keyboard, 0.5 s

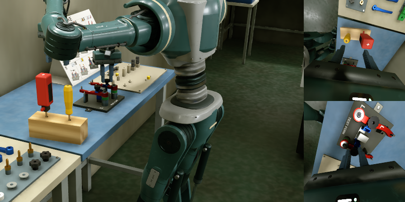R -162 650 1757, 0 100 0, -94 0 -35, 23. L -292 460 1407, 0 100 0, -93 0 37, 56. Base. Camera 734, 2 39 92, 100 -4 0

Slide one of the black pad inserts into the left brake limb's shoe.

R> r9 w1 z15
